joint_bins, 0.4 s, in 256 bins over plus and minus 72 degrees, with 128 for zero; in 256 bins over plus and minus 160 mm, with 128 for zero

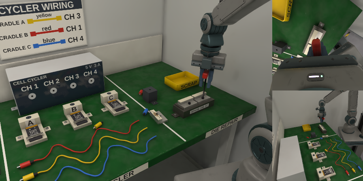R joints -5 1 -5 123 0 55 40, 418 -2 105, 0 0 -100, -65 -76 0, 17. Torso joints 366. Camera -254 433 489, 85 -21 -47, -25 -97 -2

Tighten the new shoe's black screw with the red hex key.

126 128 127 128 127 127 218 1 128
